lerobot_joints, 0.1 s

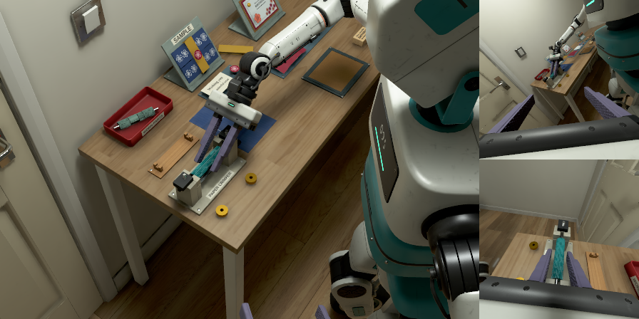R joints 39 72 -62 112 -85 29 -34, 478 -197 892, 44 64 -63, 82 -57 -1, 38. L joints -18 44 40 123 121 -91 106, 317 251 1059, 23 -90 -37, -95 -12 -30, 128. Torso joints 389. Base. Camera 384 616 1956, 1 -61 -79, -100 -2 0
{"right_j1.pos": 39.0, "right_j2.pos": 72.1, "right_j3.pos": -61.7, "right_j4.pos": 112.4, "right_j5.pos": -84.6, "right_j6.pos": 29.4, "right_j7.pos": -34.0, "right_grip.pos": 30, "left_j1.pos": -18.1, "left_j2.pos": 43.7, "left_j3.pos": 40.0, "left_j4.pos": 123.4, "left_j5.pos": 120.7, "left_j6.pos": -90.5, "left_j7.pos": 105.6, "left_grip.pos": 100, "t1.pos": 389.5, "forward.pos": 0.0, "left.pos": 0.0, "turn_left.pos": 0.0}

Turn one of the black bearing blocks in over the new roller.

{"right_j1.pos": 39.8, "right_j2.pos": 72.8, "right_j3.pos": -61.3, "right_j4.pos": 113.3, "right_j5.pos": -84.7, "right_j6.pos": 30.2, "right_j7.pos": -32.8, "right_grip.pos": 30, "left_j1.pos": -18.2, "left_j2.pos": 43.7, "left_j3.pos": 40.0, "left_j4.pos": 123.4, "left_j5.pos": 120.7, "left_j6.pos": -90.5, "left_j7.pos": 105.6, "left_grip.pos": 100, "t1.pos": 389.5, "forward.pos": -0.1, "left.pos": 0.0, "turn_left.pos": 0.0}
